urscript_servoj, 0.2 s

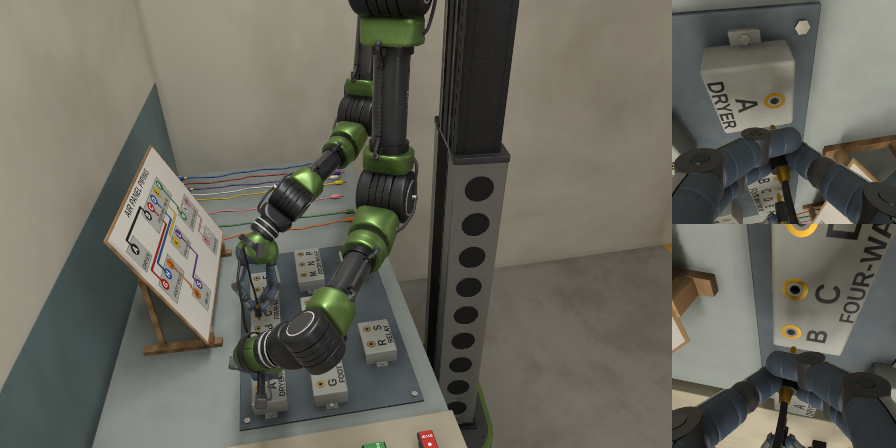R joints -59 6 78 -35 -30 -106, 375 272 97, 7 52 -85, -94 -25 -23, 0, tips 0 -10 144, 12 -2 143, -12 14 147. L joints 66 -1 86 61 -87 120, 350 454 96, 23 -48 -85, 97 5 24, 0, tips 0 10 145, 12 2 143, -12 -14 147. Torso joints 789. Base. Camera 168 1103 822, 3 -84 -54, -100 1 -6
servoj([-1.0381, 0.1087, 1.3602, -0.6022, -0.5250, -1.8523]) # right
rq_move(255) # right
set_thumb([0.000, -0.010, 0.144]) # right
set_index([0.012, -0.002, 0.143]) # right
set_middle([-0.012, 0.014, 0.147]) # right
servoj([1.1563, -0.0243, 1.5097, 1.0576, -1.5103, 2.0865]) # left
rq_move(255) # left
set_thumb([0.000, 0.010, 0.145]) # left
set_index([0.012, 0.002, 0.143]) # left
set_middle([-0.012, -0.014, 0.147]) # left
set_torso([0.789])
set_base([0.000, 0.000, 0.0000])

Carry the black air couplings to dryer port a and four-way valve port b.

servoj([-1.0347, 0.1353, 1.3193, -0.6082, -0.5359, -1.8211]) # right
set_thumb([0.000, -0.003, 0.141]) # right
set_index([0.012, -0.004, 0.143]) # right
set_middle([-0.012, 0.000, 0.141]) # right
servoj([1.1552, 0.0083, 1.4484, 1.0801, -1.5270, 2.0162]) # left
set_thumb([0.000, 0.002, 0.142]) # left
set_middle([-0.012, 0.004, 0.140]) # left
